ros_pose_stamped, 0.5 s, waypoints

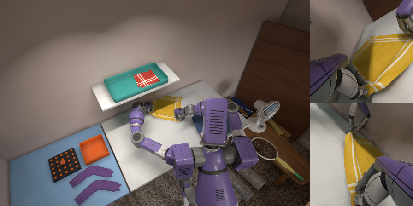R 572 109 15, 2 1 -100, 80 60 3, 4, tips 15 29 124, 21 49 125, 4 47 125, -13 49 122. L 664 333 44, 11 -9 -99, -74 66 -14, 0, tips 16 -39 125, 22 -52 126, 9 -52 126, -13 -47 122. Base. Camera -418 371 1329, 67 -5 -74, -11 -99 -3
right_pose: {position: {x: 0.5722, y: 0.1091, z: 0.0151}, orientation: {x: 0.447, y: 0.895, z: 0.011, w: 0.006}}
right_gripper: {position: 0.0039}
right_thumb: {thumb_x: 0.0148, thumb_y: 0.0291, thumb_z: 0.1238}
right_index: {index_x: 0.0211, index_y: 0.0490, index_z: 0.1251}
right_middle: {middle_x: 0.0040, middle_y: 0.0470, middle_z: 0.1250}
right_ring: {ring_x: -0.0126, ring_y: 0.0490, ring_z: 0.1217}
left_pose: {position: {x: 0.6636, y: 0.3330, z: 0.0435}, orientation: {x: -0.410, y: 0.909, z: -0.064, w: 0.029}}
left_gripper: {position: 0.0000}
left_thumb: {thumb_x: 0.0156, thumb_y: -0.0386, thumb_z: 0.1248}
left_index: {index_x: 0.0222, index_y: -0.0516, index_z: 0.1261}
left_middle: {middle_x: 0.0087, middle_y: -0.0517, middle_z: 0.1261}
left_ring: {ring_x: -0.0126, ring_y: -0.0468, ring_z: 0.1217}
base: {forward: 0.0000, left: 0.0000, turn_left: 0.000}

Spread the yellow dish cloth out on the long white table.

right_pose: {position: {x: 0.5729, y: 0.1091, z: 0.0107}, orientation: {x: 0.447, y: 0.895, z: 0.011, w: 0.006}}
right_gripper: {position: 0.0000}
right_thumb: {thumb_x: 0.0193, thumb_y: 0.0683, thumb_z: 0.1063}
right_index: {index_x: 0.0183, index_y: 0.0275, index_z: 0.1146}
right_middle: {middle_x: 0.0053, middle_y: 0.0372, middle_z: 0.1189}
right_ring: {ring_x: -0.0126, ring_y: 0.0470, ring_z: 0.1217}
left_pose: {position: {x: 0.6641, y: 0.3330, z: 0.0435}, orientation: {x: -0.412, y: 0.908, z: -0.066, w: 0.031}}
left_thumb: {thumb_x: 0.0202, thumb_y: -0.0788, thumb_z: 0.1020}
left_index: {index_x: 0.0178, index_y: -0.0260, index_z: 0.1128}
left_middle: {middle_x: 0.0046, middle_y: -0.0385, middle_z: 0.1190}
left_ring: {ring_x: -0.0126, ring_y: -0.0475, ring_z: 0.1217}
